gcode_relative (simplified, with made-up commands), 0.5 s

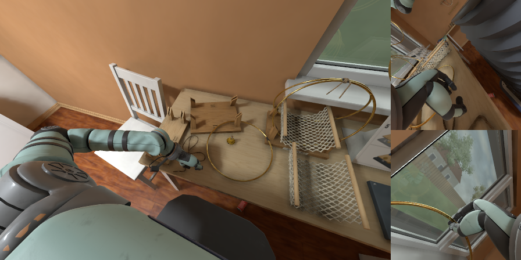R 569 -378 1368, 57 -26 -78, 71 -34 62, 0, tips 12 38 103, 18 42 104, 4 39 104. L 286 143 800, 2 -12 -99, -20 97 -12, 9, tips 14 -24 90, 15 -55 92, 5 -37 62. Base. Head 24 49. Camera 130 32 1355, 50 27 -82, 40 -91 -5

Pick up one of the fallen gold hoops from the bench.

T2 G91 G1 X0.2 Y0.1 Z13.8
